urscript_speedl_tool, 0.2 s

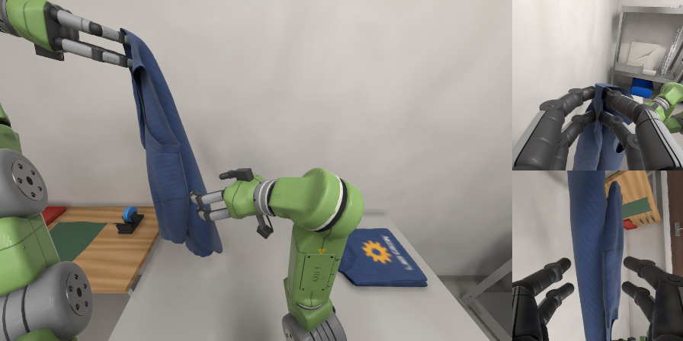R -96 260 322, -74 38 56, -60 1 -80, 66, tips 19 -41 147, 18 41 147, -18 40 146, -18 -41 146. L -242 -8 417, 90 31 30, 31 0 -95, 0, tips 19 7 148, 18 -9 148, -18 -8 148, -18 8 148. Base. Head 0 32. Camera 822, 0 53 85, 100 0 0

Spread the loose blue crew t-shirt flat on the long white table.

speedl(in_tool([-0.004, 0.015, 0.044, -0.04, 0.01, -0.02]), a=5) # right
rq_move(142) # right
set_thumb([0.000, 0.013, 0.000]) # right
set_index([0.000, -0.013, -0.003]) # right
set_middle([0.000, -0.013, 0.000]) # right
set_ring([0.000, 0.013, 0.000]) # right
speedl(in_tool([0.000, 0.000, 0.000, 0.00, 0.00, 0.00]), a=5) # left
rq_move(255) # left
set_thumb([0.000, 0.000, 0.000]) # left
set_index([0.000, 0.000, 0.000]) # left
set_middle([0.000, 0.000, 0.000]) # left
set_ring([0.000, 0.000, 0.000]) # left
set_base([0.000, 0.000, 0.00])
set_head([0.00, 0.00])
